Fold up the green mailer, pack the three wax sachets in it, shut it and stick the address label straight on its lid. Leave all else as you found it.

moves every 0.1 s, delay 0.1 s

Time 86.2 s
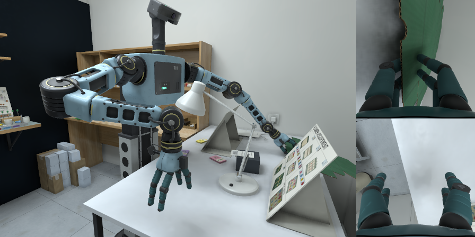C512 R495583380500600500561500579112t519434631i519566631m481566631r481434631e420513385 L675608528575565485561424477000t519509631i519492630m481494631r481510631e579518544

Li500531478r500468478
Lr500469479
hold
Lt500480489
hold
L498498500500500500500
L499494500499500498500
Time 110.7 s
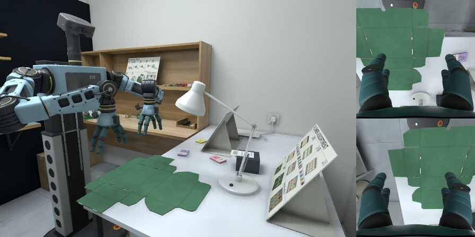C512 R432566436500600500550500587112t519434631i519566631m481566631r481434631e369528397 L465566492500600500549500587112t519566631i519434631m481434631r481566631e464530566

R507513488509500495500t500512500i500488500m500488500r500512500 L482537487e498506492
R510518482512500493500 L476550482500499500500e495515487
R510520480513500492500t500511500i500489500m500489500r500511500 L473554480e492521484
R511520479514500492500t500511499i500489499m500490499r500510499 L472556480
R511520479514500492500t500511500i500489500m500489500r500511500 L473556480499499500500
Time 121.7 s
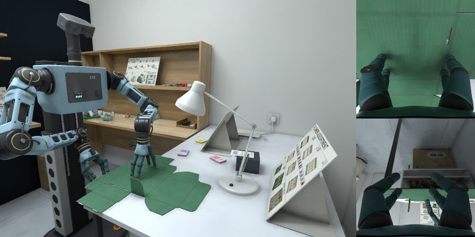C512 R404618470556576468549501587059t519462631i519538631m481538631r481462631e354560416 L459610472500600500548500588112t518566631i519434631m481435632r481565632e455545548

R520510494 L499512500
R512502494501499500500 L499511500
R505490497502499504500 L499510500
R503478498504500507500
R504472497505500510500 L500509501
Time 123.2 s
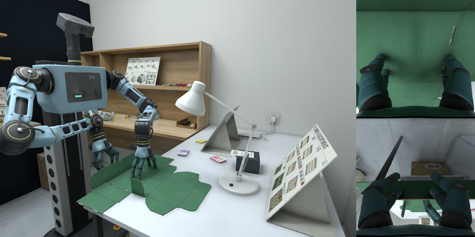C512 R418604465531593483548500588059t519462631i519538631m481538630r481462631e363550409 L459613472500600500548500588112t519567631i519433631m481434631r481567631e455546547

R523499489501501502500m500500501 Lr500497502
R521502489
R518505490 Li500501500
R516507492 Lr500496501
R513507493 Lt500497501
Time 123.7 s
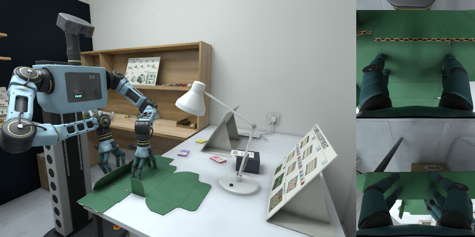C512 R426603461527595485548500588059t519462631i519538631m481538631r481462631e366548409 L459612472500600500548500588112t519566631i519433631m481434631r481567631e455546547

R509505495r500499500
Lm500500501
R503502498
Li500502501
Lt500497501
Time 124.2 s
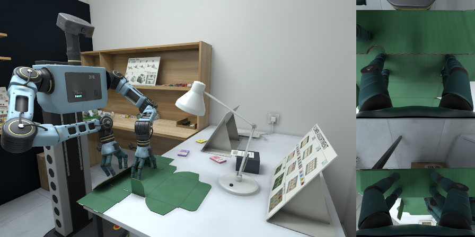C512 R429605460528595485547500588059t519462631i519538631m481538631r481462631e366548409 L459612472500600500548500588112t519566631i519433631m481433631r481566631e455546547

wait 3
Lt499496501m500501500
Lr500497502
hold
Rm500501500r500501500 Li500503501m500501500
hold
Lm500501500
hold
Lt500497502m500501500
Rr500500501
Lr500495501
R492499503t500488500i500512500m500513500r500487500
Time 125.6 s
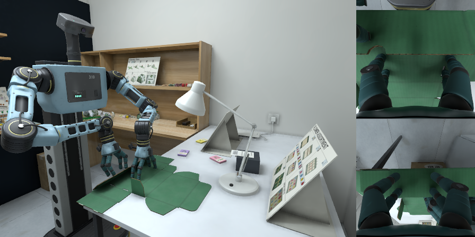C512 R429605460528595485548500588059t519462631i519538631m481538631r481462631e366548409 L459612471501600500548500588112t518567631i519434631m481434631r481567631e455546547

R475494511t500482500i500518500m500522499r500477499 Lt501496501
R457493517m500524499r500475498
R445495518500500500500m500520498r500488499
R443499506499500499500m500511498r500499500 Lt500496501m500501501
R447503487499500498500m500498500r500504501 Li500503501
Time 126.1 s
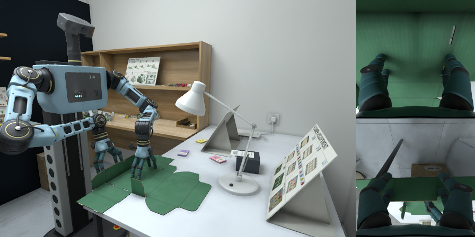C512 R420603463528595485548500588091t519446631i519553632m481558631r481442631e362550408 L459613471500600500548500588112t519566631i519434631m481434631r481566631e455546547

R455505468498500498500m500492501r500504500e454478472
R464507454498500498500e450467468 Lr500496502
R473511447498500498500m500495501r500501500
R481516444 Lt499496502
R486520442499500498500m500498500 Li500504502
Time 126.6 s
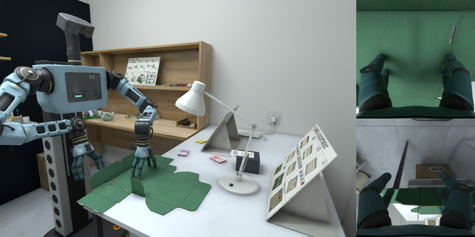C512 R400605452532593483548500588095t519444631i519555631m481557631r481445631e342541398 L459613471500600500548500588112t519566631i519434631m481434631r481567631e455546547

R489523442499500498500m500499500 Lt499496502r500495502
R492520452498500498500
R495512470
Lm500501501
R500501497
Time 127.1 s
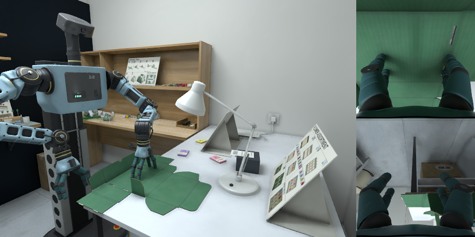C512 R395613431534592481548500588095t519444631i519555631m481556631r481444631e327528394 L459612471500600500548500588112t518566631i519434631m481434631r481566631e455546547

Lr500495503
hold
R502500500500500499500 Lt500496502r500494502
R506500497499500497500 Lr500494502
R511499493498499495500 Li500503501m500501500
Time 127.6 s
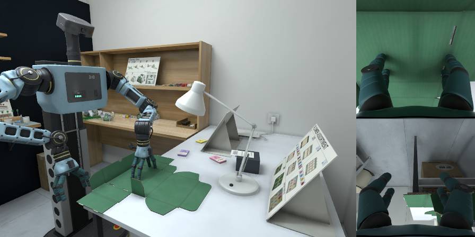C512 R395613430535592481548500588095t519444631i519555631m481556631r481444631e327528394 L459612471501600500548500588112t518566631i519434631m481434632r481566631e455546547

R516497490
R519494489
R522492490500500501500
R525490492501500503500
R528490496502500504500 Lt500495501
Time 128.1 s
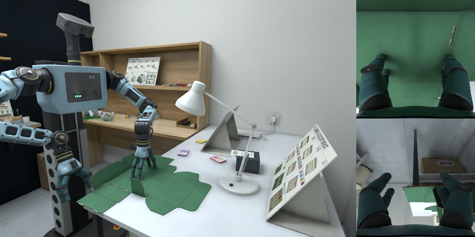C512 R402611426538590480547500588095t519444631i519555631m481556631r481444631e328528393 L459612471501600500548500588112t518566631i519434631m481434631r481566631e455546547

R530490500502500504500 Lm500501500r500494501
R530491506502500504500
R530491508502500504500
R536488506502501504500e534505501 Lr500495502
R543486502502501504500
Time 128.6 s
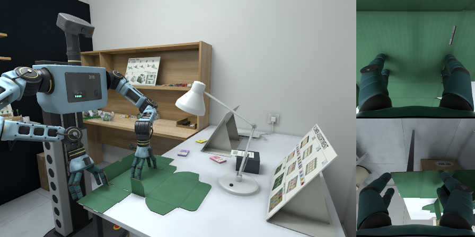C512 R412608426533593483547500588095t519444631i519555631m481555631r481444631e338530393 L459613471500600500548500588112t519566631i519434631m481434631r481566631e455546547

R539488507502500504500 Lt500496502
R529493515503500505500
R517498523503500505500
R510502526503500506500 Lm500501501
R505504527503500506500
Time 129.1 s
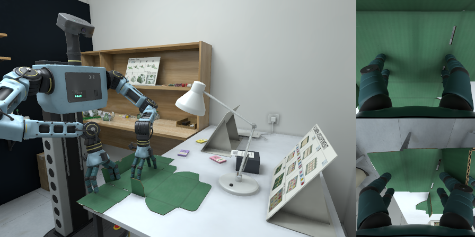C512 R426604431526596486547500588094t519444631i519555632m481555631r481444631e352533394 L459613471500600500548500588112t519566631i519434631m481434631r481566631e455546547

R500505526503500505500i500502499
R496506523503500505500 Li500504502
R494506519502500504500 Lm500502501
R495505512i500503499
R497503507501500502500
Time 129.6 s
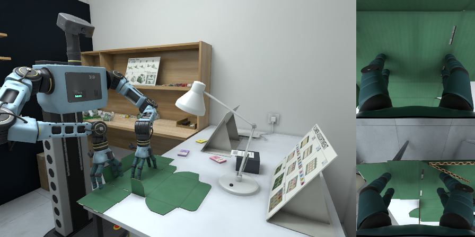C512 R426607441519598490547500588094t519444631i519555631m481555631r481444631e359537398 L459612471500600500548500588112t519566631i519434631m481434631r481566631e455546547

hold
R501498500i500502500
R505488496
R508476492
R509468489502500505500
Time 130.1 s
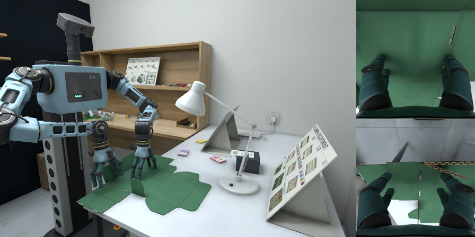C512 R426605441518598491547500588096t519444631i519557631m481555631r481444631e360537398 L459612471500600500548500588112t519566631i519434631m481434631r481566631e455546547

R508465489505500510500 Lr500495503
R507465490507500514500i500499500 Li500504501
R506466492507500514500 L499507501t500492501i500508500m500507500r500491501
R503474497505500510500 L499499502t500491502i500508502m500507502r500492502
R500484502503500506500i500499500 L500489505t500484504i500524505m500524505r500475505
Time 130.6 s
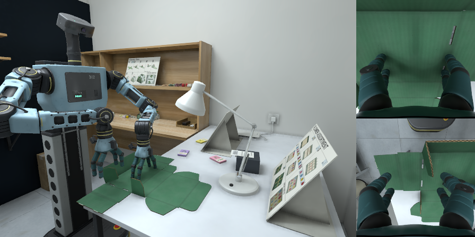C512 R429591437504600498548500588096t519444631i519556631m481555631r481444631e363531396 L459612471500600500548500588112t519565631i519435630m481435631r481565631e455546547

R498492506 L507484521t500483504i500527505m500527505r500473505
R496494507 L515482540t500486502i500524503m500525503r500476503e512489539
R496495508e503497500 L520484556t500490500i500517500m500517500r500483499e511486552
R498496512t500501500i500499500m500499500 L522486562t500508496i500486495m500486495r500515495
R507499525t500504500i500492501m500493501r500507501 L521489564t500504498i500494498m500494498r500508498
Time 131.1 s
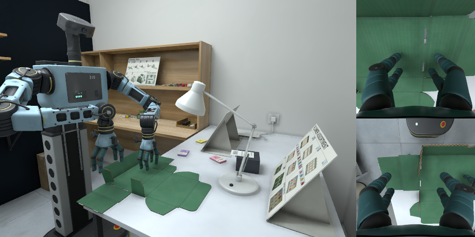C512 R428587439500600500547500588095t519444631i519556631m481555631r481444631e365530396 L464607484501600499548500588064t519544634i519464635m481464635r481536635e458543558

R517504540t500502500i500498500m500498500r500503500 L519491564t500510497i500482496m500482496r500518496
R516505536t500505501i500491501m500492501r500508501 L513494548
R510504522t500501500i500501500m500501500r500499500 L507497528
Rt500499500i500502500 Li500496499m500496499
R499501501r500497499
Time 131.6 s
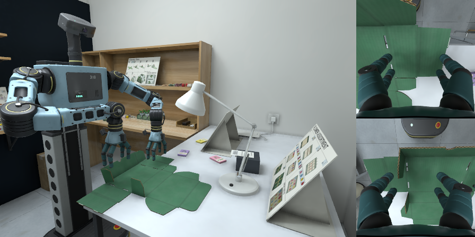C512 R433588451499600500547501588085t519449632i519550632m481550632r481449632e374532402 L471604504500600499548501588094t519555631i519445631m481445631r481555631e458537579

hold
hold
R500501503 L500499504
R506509515 L503498520
R511521526 L506497539500500499500
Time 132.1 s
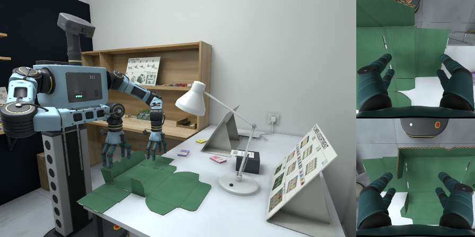C512 R433589451500600500547500588090t519447631i519553631m481552632r481447631e374533402 L471604505500600500548500588094t519555631i519445631m481445631r481556631e458537579

R511538526 L502498555497500493500
R506550517 L493499561494500487500
R502551508 L474501556491500482500
R499543502 L456503545491500481500
R498531500 L443508533490500481500
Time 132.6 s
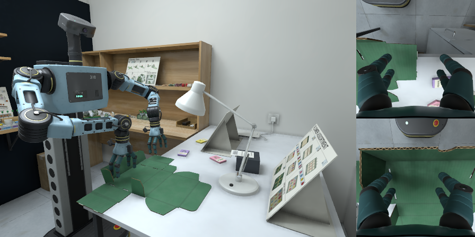C512 R437606459499600500548501588090t519447631i519553631m481552632r481447631e379539410 L469604527516598492548499588094t519556631i519445631m481445631r481556631e451527600

R498521499 L440515521490500481500
R499515499 L448527501489500481500
R499512499 L460534484489500482500
R499510499 L475527481492500487500
R499510499t500501500 L488515487
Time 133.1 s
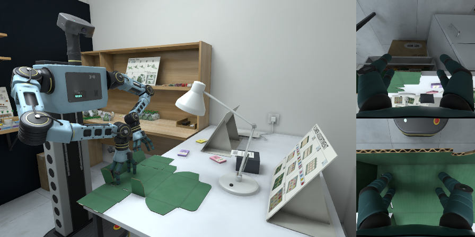C512 R437612459500600500547500588090t519446631i519553631m481552631r481447631e379542412 L449613531541589478547500588094t519556631i519445631m481445631r481556631e441527610

Rm500502500
L500502497
hold
R499510499
L504499498500500498500
Rt500502501i500501500r500501501 L510498495499500496500
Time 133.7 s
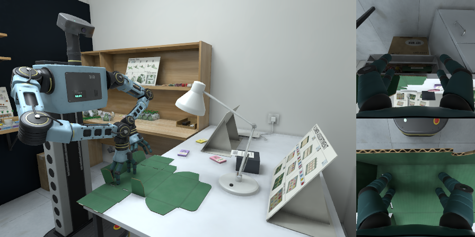C512 R437612459500600500547500588090t519446631i519553631m481552631r481447631e379543412 L447615529544586476547500588094t519556631i519445631m481445631r481556631e440533608

Rm500503500 L516495492498500496500
L519493491499500498500
L520490489500500501500
L520488487501500503500
Rt500503500m500504499 L520487483502500503500
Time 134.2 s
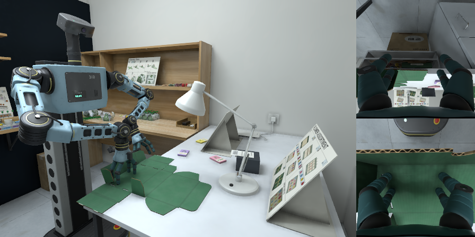C512 R437612459500600500547500588090t519446631i519553631m481552631r481447631e379543412 L453613526547585475547500588094t519556631i519445631m481445631r481556631e441533607

L518487478502500504500
Ri500501500 L515487474502500504500
L510488472502500505500e514509479
Rt500502501m500499500 L513487470502500504500
Ri500502500 L520483466502500503500m500499500
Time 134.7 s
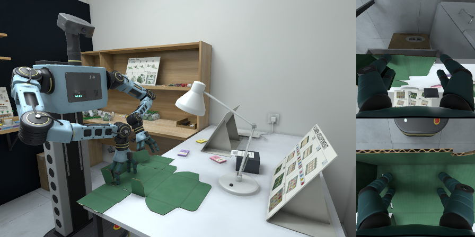C512 R437612459500600500547500588090t519447631i519553631m481555630r481447631e379542412 L459609518543587477547500588094t519556631i519445631m481445631r481556631e445536601

Rm500498501 L520483465502500504500
L510488466502500505500m500498500
L498495470503500505500
Ri500502501m500498501r500502501 L489500473503500506500m500499500
L483503477503500506500
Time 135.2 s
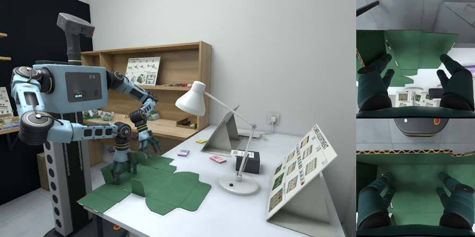C512 R437612459500600500547500588090t519447631i519553631m481555631r481446631e379542412 L464603504537591481547500588094t519556631i519445631m481444631r481556631e451540589

Rm500497501 L481506482503500506500i500499500m500501500
L480507487503500505500
Rt499502501 L481508492502500505500
Ri500503500 L484507495502500504500
Rm500496500 Li500498500
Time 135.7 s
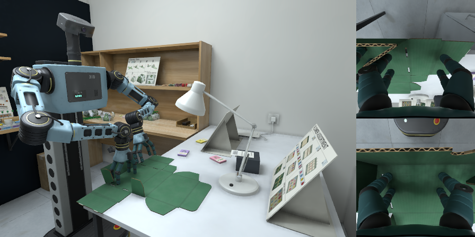C512 R437612459500600500547500588090t519447631i519553631m481554631r481446631e379542412 L456605497530594485547499588094t519556631i519445631m481445631r481556631e452546580

hold
hold
L503494499
Rr500503500 L509482498
Rt499503500m500497501 L513474498501500503500i500499499
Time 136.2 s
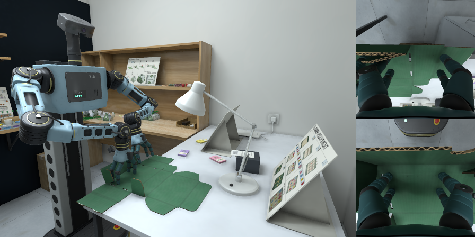C512 R437612459500600500547500588090t519447632i519553631m481553631r481447631e379542412 L454606496528595486547499588095t519556631i519444631m481445631r481556631e451547579

L512472498504500508500
Ri500503500 L510474499506500512500
Ri500503500 L509475499508500515500i500501500
Rt500502500r500502501 L508476500508500516500
L508476500508500516500
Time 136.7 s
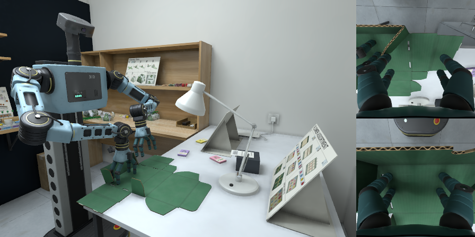C512 R437612459500600500548500588090t518447631i519553631m481554631r481447631e379542412 L458595496517598492547500588095t519556631i519444631m481445631r481556631e455542577

L511477502507500513500
L518479505504500508500
Rm500496501 L525486507499500506500t500488500i500513500m500511500r500488500
L531496508492500506500
Rt499501501 L533503508486500507500t500488500i500512500m500511500r500488500
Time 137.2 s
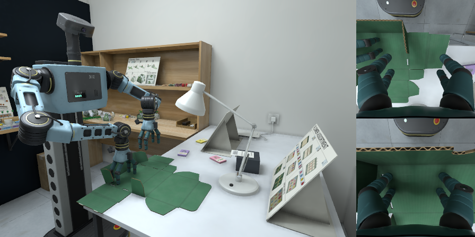C512 R437612459500600500547500588090t519447631i519553631m481553631r481447631e379542412 L464586498500600499547501588090t519553631i519447631m481446631r481554631e459539574

L534508509483500508500t500495500i500505500m500510500r500490500
Rr500502502 L534509509481500509500t500495500i500505500m500504500r500495500
L534510508481500509500t500496500i500505500m500504500r500495500
L535510505481500509500m500503500r500496500
Rt500502501r500503501 L534511501481499509500t500491499i500513499m500514499r500486499
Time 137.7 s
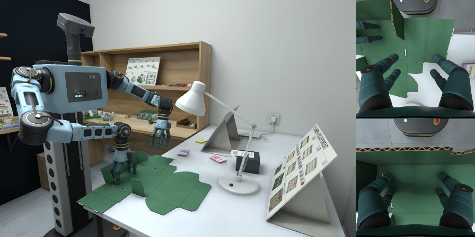C512 R437612459500600500547500588090t518447631i519553631m481553631r481446631e379542412 L476588500488597479546524585066t519541631i519459631m481459631r481540631e456537584

L532512494481499508500t500497500i500504500m500504500r500496500
Ri500504500 L528512487481499508500t500501500i500499500m500499500r500502500
L525512480481499508500m500495500
L521512476482500509500
Ri500497501m500495501r500504501 L516510478485500507500
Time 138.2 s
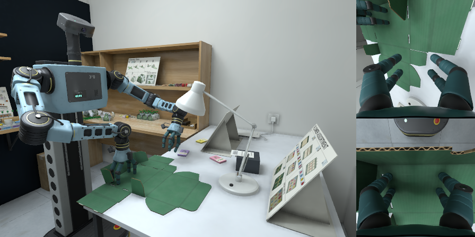C512 R437612459500600500547500588090t518447632i519553631m481553631r481446632e379542412 L490593497474584452540555574057t519537631i519464631m481463631r481536631e455540581

Rt500506501i500491501m500490501r500509501 L509507485
Ri500490501m500489501r500510501
Ri500490501 L500501497499499500500
hold
R498510498500500500500i500491501m500492501r500509501 L500500499
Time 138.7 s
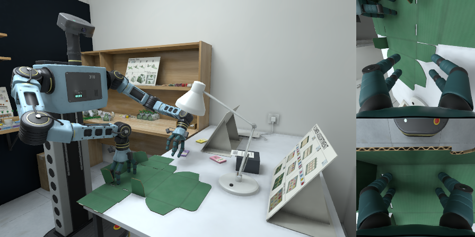C512 R437612459500600500547500588089t518447631i519552631m481552631r481447631e379542412 L494595491469575441535567566059t519538631i519463631m481462631r481538631e455543574

R498510498500500499500t500505500i500493501m500494501r500507501 L500502499500500500500
R498510499497500495500i500494501r500506501 L500507498
R497510499495500490500t500504501i500495501m500496501r500505501 L499514497
R496510499493500486500t500503501i500496501m500497501r500504501 L498518497e500503495
R496510499492500485500i500497501m500498501 L498521497
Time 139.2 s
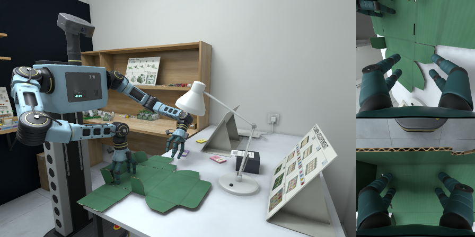C512 R437612459507600496547500588089t518447631i519552631m481551631r481447631e378543411 L494598490469574441535567566059t519538631i519463631m481462631r481538631e455544573

R497510499493500486500t500502500i500498500m500499500r500502500 L498521497
R498510499494500489500t500501500i500499500 L498520496
R499510498496500493500m500499500 L499514497
Rm500500501r500501500 L499508497
R500509498 L497503492
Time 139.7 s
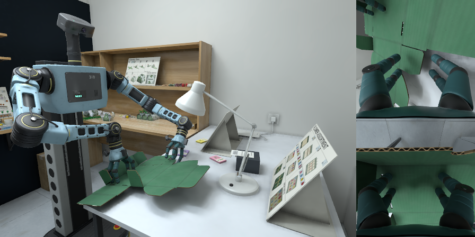C512 R436612459524596487547500588089t518447631i519552631m481551631r481447631e375544410 L493605489469574441535567566059t519538631i519463631m481462631r481538631e455546570

Ri500500501 L493502485
Rm500501500 L491501480
R500509497500500501500 L490501479
R501509497502500505500 L493500485
R502509497505500510500
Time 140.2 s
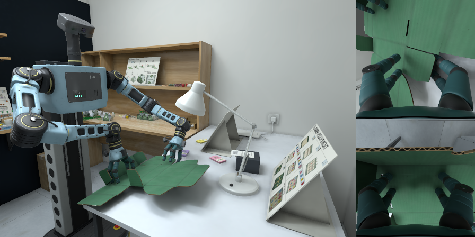C512 R436612459524596487547500588089t518447631i519552631m481552631r481448631e374544410 L490606483469575441535567566059t519538631i519463631m481462631r481538631e454547568

R503510497507500514500
R503510497508500515500e510497505 L499499499
R502510497507500514500 L499496497502500499500
R501510497506500512500 L498492496504500498500
L497488493506500497500
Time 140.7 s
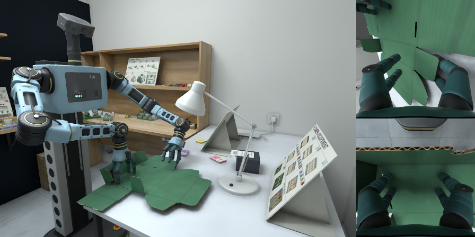C512 R437612459505600498547500588089t518447631i519552631m481551631r481447631e378542411 L489605482469575442536566566060t519538631i519463631m481462631r481538631e454547567

L495485491507500497500
L494484487507500496500
L492485484508500496500
L491486481509500496500
L489488479510500496500
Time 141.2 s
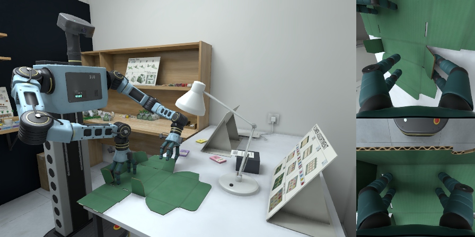C512 R437612459501600500547500588089t518447631i519552631m481552631r481448631e379542411 L487600477474582450539557573060t519539631i519463631m481462631r481539631e456545566

L488492476510500495500t500499500
L487496474510500495500
L486500472510500495500r500499500
L486504472510500495500
L487509473510500495500
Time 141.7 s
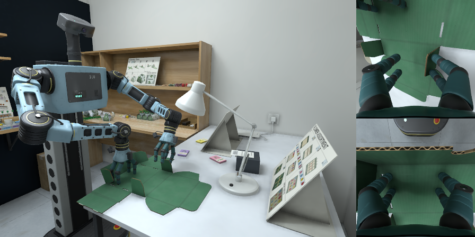C512 R437612459501600500547500588089t518447631i519552631m481552631r481448631e379542411 L482598468480591463542543580060t519539631i519463631m481462631r481539631e458543557

L488512475510500494500t500498500r500498500
L490515479510500495500
L491517482509500495500
L492518486508500496500
L494517488507500496500
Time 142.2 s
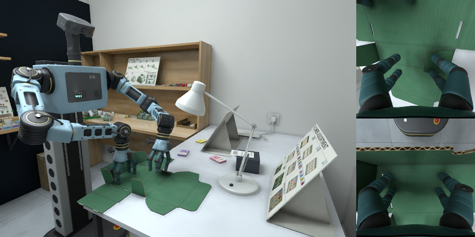C512 R437612459500600500547500588089t518447631i519553631m481552631r481448631e379542411 L477603459487596476545528585059t519537631i519463631m481462631r481538631e457542544

L496514492505499497500
L497510495503500498500t500501500
L498506497
L499503499501500499500
Lr500499500
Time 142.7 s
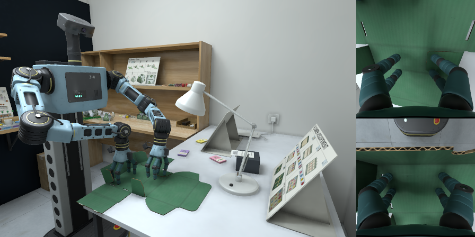C512 R437612459500600500547500588089t518448631i519553631m481552631r481448631e379542411 L476608456490598481546521586059t519537631i519463631m481462631r481538631e454542537

L501500501499500500500t500495500i500505500m500505500r500495500
L503490506495500502500e507498516
L507480512492500504500t500495500i500505500m500505500r500495500
L512477516495500503500t500495500i500505500m500505500r500495500
L515480516501500500500t500495500i500505500m500505500r500495500
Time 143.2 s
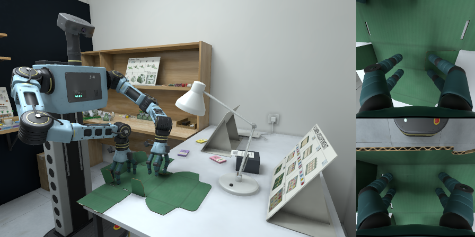C512 R437612459500600500547500588089t518448631i519553631m481552631r481448631e379542411 L477604458489597477545526585049t519532631i519467631m481466631r481533631e456541541

L517486515506500497500t500495500i500505500m500505500r500495500
L518490514509500496500t500495500i500505500m500505500r500495500
L519494515509500496500t500495500i500505500m500505500r500495500
L520498515509500496500t500495500i500505500m500505500r500495500
L520502515509500496500t500495500i500505500m500505500r500495500
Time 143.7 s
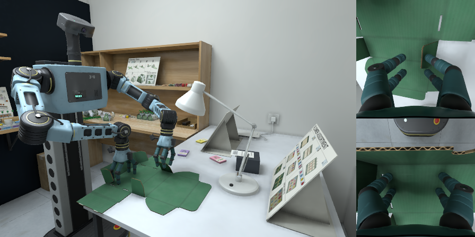C512 R437612459500600500547500588089t518448631i519553631m481552631r481448631e379542411 L485599465493599485546517587035t519525631i519474631m481473631r481526631e459538543

L520505514510500495500t500495500i500505500m500506500r500495500
L519507514510500495500t500495500i500505500m500505500r500495500
L518508514509500495500t500495500i500505500m500505500r500495500
L513505509506500497500t500495500i500505500m500505500r500495500
Lt500495500i500505500m500505500r500495500
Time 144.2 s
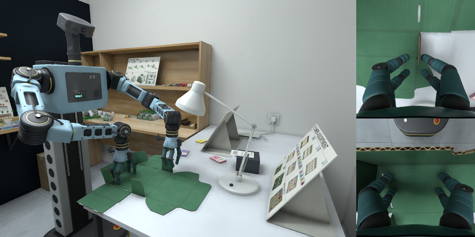C512 R437612459500600500547500588089t518448631i519553631m481552631r481448631e379542411 L493601471499600498547502588020t519517631i519481631m481481631r481519631e460535540

Lt500495500i500505500m500505500r500495500
Lt500495500i500505500m500505500r500495500
Lt500495500i500505500m500505500r500495500
Lt500495500i500505500m500505500r500495500
Lt500495500i500505500m500505500r500495500
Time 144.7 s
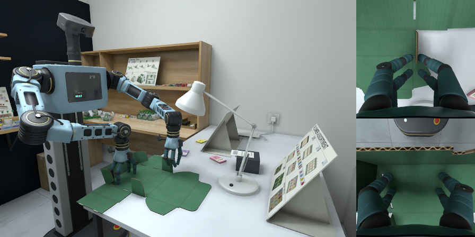C512 R437612459500600500547500588089t518448631i519553631m481552631r481448631e379542411 L494602472500600500547500588006t519510631i519488631m481488631r481512631e459534539

Lt500495500i500505500m500505500r500495500
Lt499500500i500503500m500505500r500495500
Lt500499499i500502499m500502499r500499499
L501501500t500490495i500515492m500513493r500487493
Lt500481489i500527484m500525484r500475484
